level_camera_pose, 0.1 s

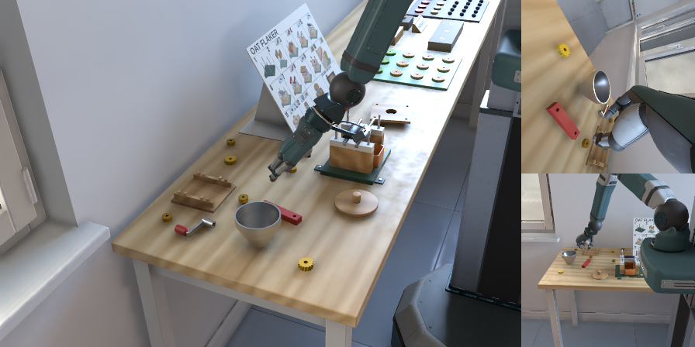R 12 727 1119, -38 86 34, -66 0 -75, 20, tips 15 22 124, 15 71 125, 6 43 74. Base. Camera 849, -3 54 84, 100 5 0
R503682530462586534434500425020t500500500i500500500m500500500 B500500500

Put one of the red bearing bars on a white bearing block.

R503686530462586534434500425020m500500501
